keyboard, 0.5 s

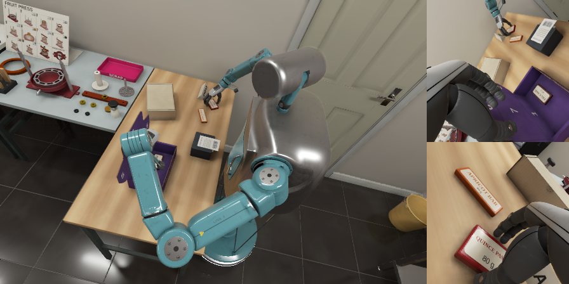R 169 1050 1168, 0 100 -1, -91 0 -41, 62, tips 15 7 125, 21 85 126, 4 84 125. L -124 707 495, -25 97 7, -27 0 -96, 35, tips 15 -22 124, 22 -72 125, 4 -72 125. Base. Camera 1070, 13 77 62, 99 -16 0

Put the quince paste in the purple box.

R> f6 x21 thumb 0 8 -1 index 0 -8 -1 middle 0 -6 -1 L> x1
